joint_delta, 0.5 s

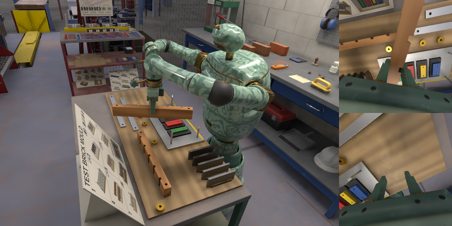R joints 116 67 -90 122 -120 121 32, 424 -300 992, 0 0 -100, -30 -95 0, 46. L joints 123 19 -96 82 -110 115 0, 541 78 1048, 1 1 -100, -40 -92 -1, 28. Torso joints 243. Base. Camera 818 854 1564, -35 -76 -54, -92 39 5

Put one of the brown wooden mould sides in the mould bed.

R500500500500500500500500 L532443508533550484190490 B500500500
